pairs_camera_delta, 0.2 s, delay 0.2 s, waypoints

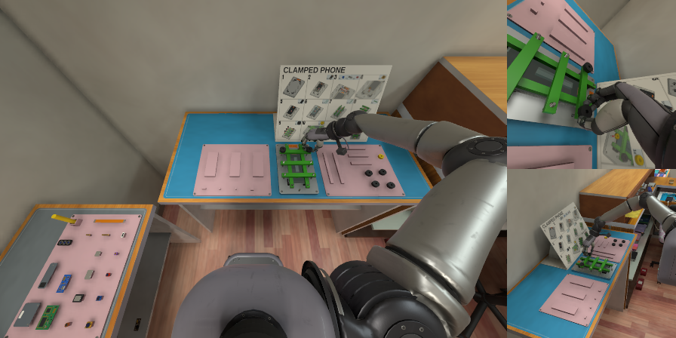R 228 -82 688, 2 52 86, -87 -41 27, 18, tips 12 24 104, 20 55 105, 5 54 105, -8 34 49. Base. Head 0 59. Camera 603, 0 -52 -86

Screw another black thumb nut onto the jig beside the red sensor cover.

position x=-2 y=+0 z=+0 rotation rx=+0.5 ry=+18.2 rz=+31.4 grip=-14 thumb thumb_x=+2 thumb_y=+14 thumb_z=-4 index index_x=-2 index_y=-10 index_z=-3 middle middle_x=+0 middle_y=-7 middle_z=-3 ring ring_x=+0 ring_y=+0 ring_z=-1 | base forward=+1 left=-1 turn_left=+0.0 | head pan=-0.6 tilt=-0.1
